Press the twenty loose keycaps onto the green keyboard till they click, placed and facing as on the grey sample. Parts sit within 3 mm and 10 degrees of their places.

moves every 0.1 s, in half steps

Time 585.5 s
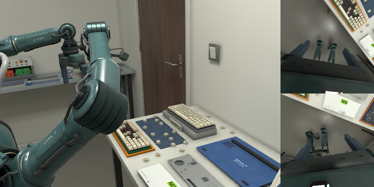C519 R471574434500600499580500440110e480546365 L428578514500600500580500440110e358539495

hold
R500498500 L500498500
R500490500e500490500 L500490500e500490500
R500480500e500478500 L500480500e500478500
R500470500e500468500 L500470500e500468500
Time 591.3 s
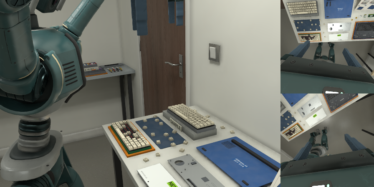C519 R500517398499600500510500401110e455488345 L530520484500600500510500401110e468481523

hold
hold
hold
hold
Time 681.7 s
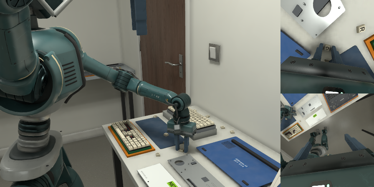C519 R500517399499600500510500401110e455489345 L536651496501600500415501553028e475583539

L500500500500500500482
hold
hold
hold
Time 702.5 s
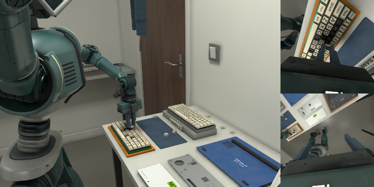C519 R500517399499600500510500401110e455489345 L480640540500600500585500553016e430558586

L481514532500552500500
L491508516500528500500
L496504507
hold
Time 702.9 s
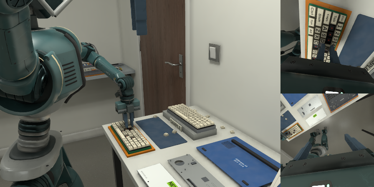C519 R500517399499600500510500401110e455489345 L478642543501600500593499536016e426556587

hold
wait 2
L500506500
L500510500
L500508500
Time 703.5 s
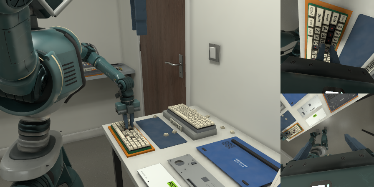C519 R500517399499600500510500401110e455489345 L478643543501600500593500537016e427556587

hold
L500500500501500499500
hold
hold
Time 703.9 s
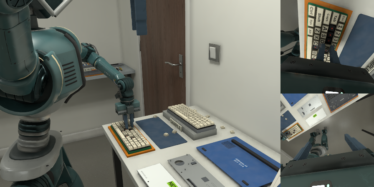C519 R500517399499600500510500401110e455489345 L478643543501600501593499537016e427556587

L499500501500500500510
L499500501500500500504
L500500500
L500498500
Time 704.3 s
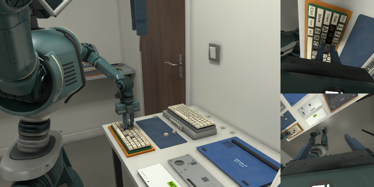C519 R500517399499600500510500401110e455489345 L478643543501600501593499537020e427556587

L500494500
hold
hold
hold
L500500500500500500486
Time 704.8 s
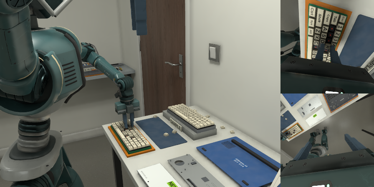C519 R500517399499600500510500401110e455489345 L478642543501600501593499537020e426556587

hold
hold
hold
L500502500
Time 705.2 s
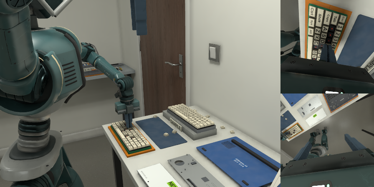C519 R500517399499600500510500401110e455489345 L478642543501600501593499537003e426556587

L500506500
L500510500
L501512499
L500516500
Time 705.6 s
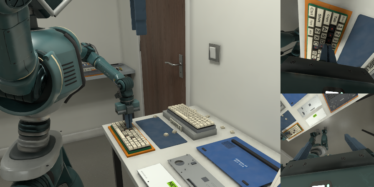C519 R500517398499600500510500401110e455489345 L478643543501600501593498537003e427556587

L500522500
L500524500
hold
L501516499
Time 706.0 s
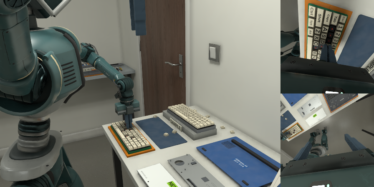C519 R499517398499600500510500401110e455489345 L478643543501600501593498537003e427556587

L501502499
L501494499
hold
L500496500
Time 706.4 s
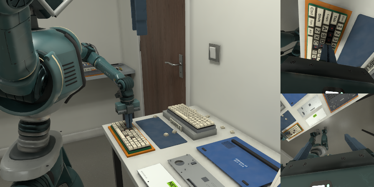C519 R500517399499600500510500401110e455489345 L478643543501600501593499537003e427556587

hold
hold
L517492496500496500525e515498498
L541484488500492500500
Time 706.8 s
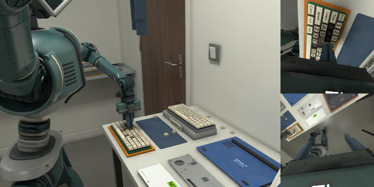C519 R500517399499600500510500401110e455489345 L481641543501600501592499539008e428556587

L578484477500484500500
L609492470500476500500
L627502465500472500500
L626514464500472500500
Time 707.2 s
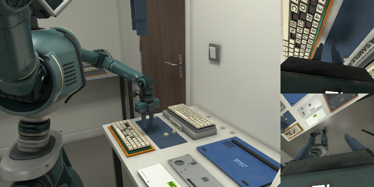C519 R500517399499600500510500401110e455489345 L505641536501600500584499555028e444564580

L611526469500476500500
L587534477500482500500
L555526485501488499500
L528514493
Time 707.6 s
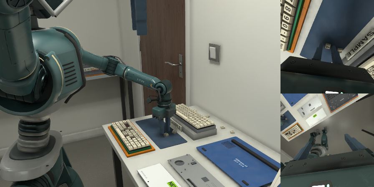C519 R500517399499600500510500401110e455489345 L521646532500600501576500564028e459571569

L510506498500498497500
hold
hold
hold
hold
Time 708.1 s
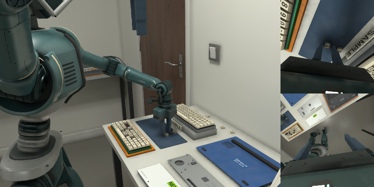C519 R500517399499600500510500401110e455489345 L522647532501600500576499565028e460572568

L500510503
L500520503
L500518500
L501510499
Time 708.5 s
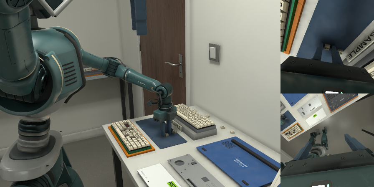C519 R500517399499600500510500401110e455489345 L522650532501600500576499565028e460573568

L500506500
hold
hold
hold
L500498500500498500482
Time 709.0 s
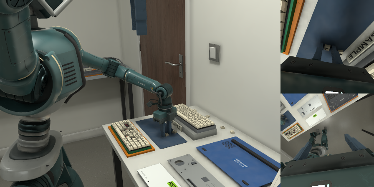C519 R500517399499600500510500401110e455489345 L522651532501600501576499565028e460573567

hold
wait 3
L500502500500500500492
hold
hold
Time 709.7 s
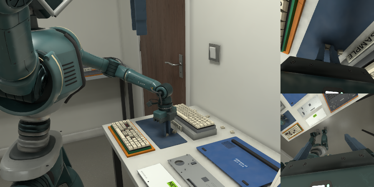C519 R500517399499600500510500401110e455489345 L522650532501600500576499565016e460573567

L499488501500498500500
L496470502500490500500
L483452504500464500500
L465448506500434500500
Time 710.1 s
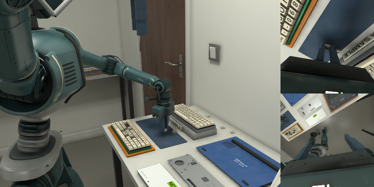C519 R500517399499600500510500401110e455489345 L520644532501600501567499575016e458571570

L451464509500408500500
L444484511499394501500
L442496509499388501500
L442500509499388501500
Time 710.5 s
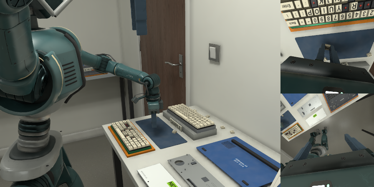C519 R500517399499600500510500401110e455489345 L507639535501600500486500599016e448570576

L442500509500388503500e457490523
L444500511501388501500
L444502511500386500500
L442502509500388500500
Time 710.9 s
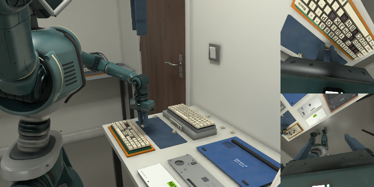C519 R500517399499600500510500401110e455489345 L494639537501600501416501555016e438568581

L442502509499390501500
L445504509500390500500
L452510510500402500500
L461516507499422501500
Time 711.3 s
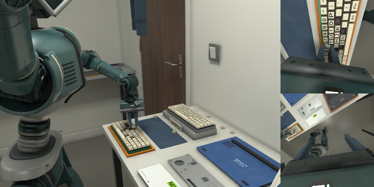C519 R500517399499600500510500401110e455489345 L483640539501600501402501482016e428565584

L475514504499448501500
L486508503500472500500
L494504500500488500500
hold
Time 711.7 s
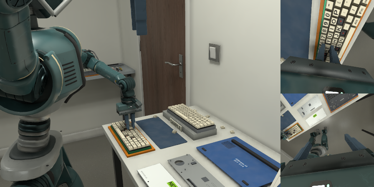C519 R500517399499600500510500401110e455489345 L480642539501600500407501463016e426564585

hold
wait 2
L501504501
L501508501
L500508500
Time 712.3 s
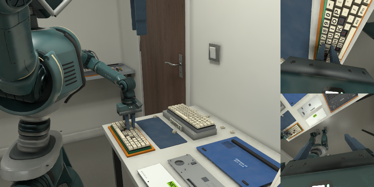C519 R500517399499600500510500401110e455489345 L480643539501600500407501463016e426564585

hold
hold
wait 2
L500500500500500500510
L500500500500500500504
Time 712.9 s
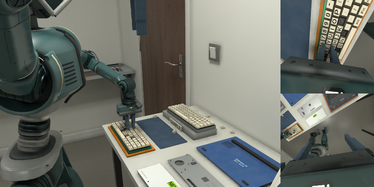C519 R500517399499600500510500401110e455489345 L480643539501600500407501464018e426565585

L500498500
L499494499
L500494500
L500496500
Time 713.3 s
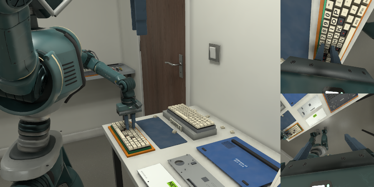C519 R500517399499600500510500401110e455489345 L480642539501600500407501464020e426564585

hold
hold
hold
L500500500500500500486
hold
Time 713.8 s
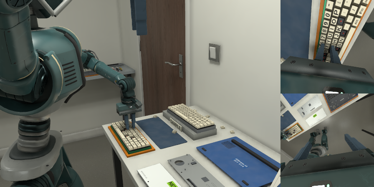C519 R500517399499600500510500401110e455489345 L480642539501600500407501464020e426564585

hold
hold
L500502500
L500506500
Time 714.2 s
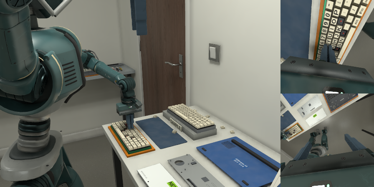C519 R500517399499600500510500401110e455489345 L480642539501600500407501463003e426564585

L500510500
L500512500
L500516500
L500520500
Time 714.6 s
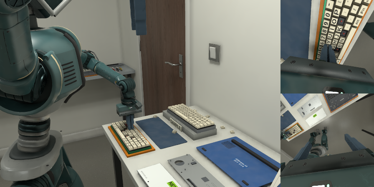C519 R500517398499600500510500401110e455488345 L480643539501600501407501464003e426565585

L500522500
hold
L500514500
L500500500
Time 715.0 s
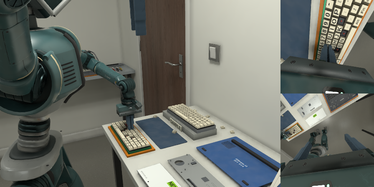C519 R500517398499600500510500401110e455489345 L480643539501600501407501464003e426565585

L500492500
hold
hold
hold
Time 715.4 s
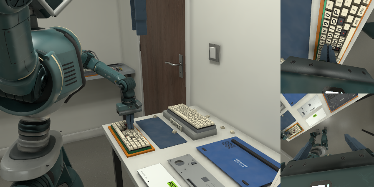C519 R500517399499600500510500401110e455489345 L480642539501600500407501464003e426564585

hold
L511492515500496500525
L523484534500490500500
L544484568500482500500e506478505
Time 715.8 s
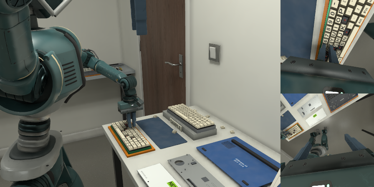C519 R500517399499600500510500401110e455489345 L482641541501600500408501462011e425563585

L565490595500476500500
L574496609500472500500
L575500610500470500500
L574508609500472500500
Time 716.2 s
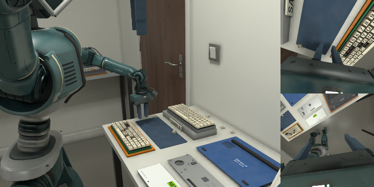C519 R500517399499600500510500401110e455489345 L497639566500600500418500442028e429562585

L571516603501474499500
L559528587501476499500
L545532566503482500500
L527526539503490500500
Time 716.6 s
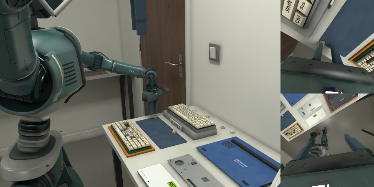C519 R500517399499600500510500401110e455489345 L510644585500600500430500429028e439568581

L512516516
hold
L501502501
hold
